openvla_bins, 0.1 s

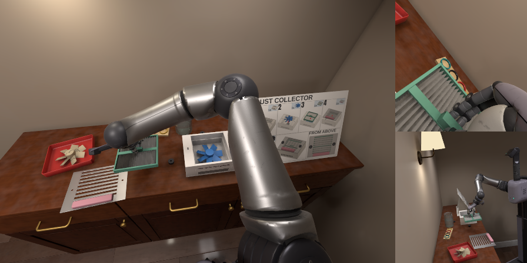R -227 62 602, -1 69 72, -17 -71 68, 7, tips 13 28 104, 19 48 106, 5 48 105, -8 36 47. Base. Head -33 46. Camera 1485, 0 -70 -72

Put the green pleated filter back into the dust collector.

146 125 131 128 128 128 0 128 128 128 128 128 128 128 128 128 128 128 128 128 128 128 128 128
